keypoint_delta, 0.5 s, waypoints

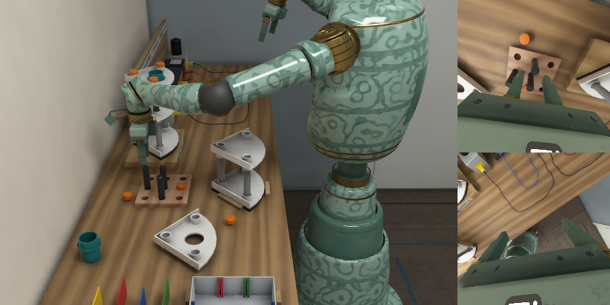R 138 512 1863, -25 96 11, 40 0 92, 110. L -264 719 1288, 0 100 0, 0 0 100, 37. Base. Camera 850, -1 48 88, 100 2 0

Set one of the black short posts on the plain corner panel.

R500500500 L498600504501501499501500499 B500500500
